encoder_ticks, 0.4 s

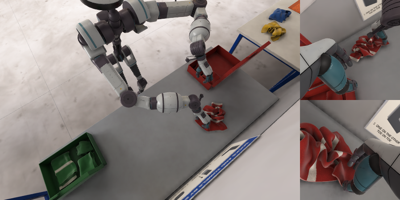R joints 85 4 -77 61 31 -64 59, 888 159 851, 2 1 -100, 100 7 2, 45, tips 21 25 153, 30 91 155, 6 91 154. L joints 86 71 -69 122 50 -73 61, 659 333 1036, 0 1 -100, -99 -12 0, 44, tips 22 -26 153, 29 -90 155, 6 -91 154. Torso joints 499. Base. Camera 954 -305 1988, -38 20 -90, 60 80 -7
3014,2096,1178,2743,2398,1319,2716,45,21,25,153,30,91,155,6,91,154,3029,2853,1265,3440,2621,1213,2739,44,22,-26,153,29,-90,155,6,-91,154,499,0,0,2048

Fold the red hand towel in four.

3011,2095,1177,2739,2395,1323,2716,45,22,26,153,30,91,155,6,91,154,3029,2853,1265,3439,2621,1213,2739,45,22,-25,153,29,-90,155,6,-91,154,499,0,0,2048
